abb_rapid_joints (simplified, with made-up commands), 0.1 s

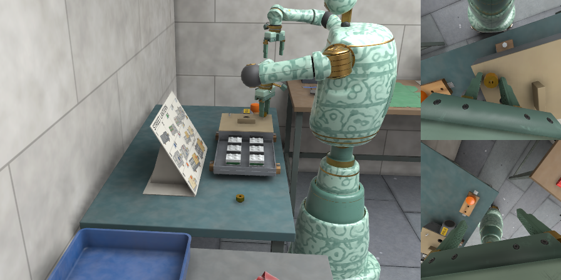R joints 125 71 -111 105 -118 117 -156, 419 -398 309, 1 0 -100, -50 -87 -1, 110. L joints 83 12 -97 104 107 -100 -71, 366 -10 115, 1 -1 -100, 26 96 -1, 38. Torso joints 398. Base. Camera -67 1894 792, 32 -86 -39, -94 -35 0
T_ROB_R: MoveAbsJ [125.5,71.4,-111.3,105.2,-117.8,116.6,-156.5], v10, fine, tool0;
T_ROB_R: g_MoveTo 110.0;
T_ROB_L: MoveAbsJ [83.0,12.0,-97.4,103.8,106.9,-99.6,-71.2], v10, fine, tool0;
T_ROB_L: g_MoveTo 38.0;
Set_torso [398.3];
Set_base [0.0,0.0,0.0];

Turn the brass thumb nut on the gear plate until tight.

T_ROB_L: MoveAbsJ [85.7,11.4,-100.3,103.6,107.2,-96.2,-44.5], v150, fine, tool0;
